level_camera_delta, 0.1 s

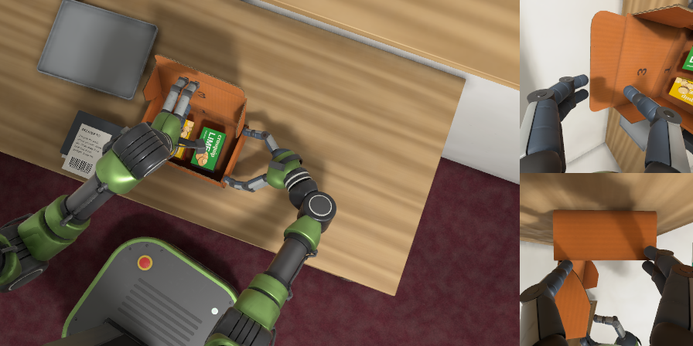R -41 1449 263, -84 43 33, -32 8 -94, 101, tips 0 -59 146, 12 60 146, -12 60 146. L -142 1247 346, 31 53 79, -19 85 -49, 50, tips 0 34 146, 12 -33 147, -12 -33 147. Base. Camera 2309, 0 99 15, 100 0 0

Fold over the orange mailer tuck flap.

R497517496499500496501t500499500i500499500m500500500 L500501502500500500499t500501500i500499500m500500500 B500500500
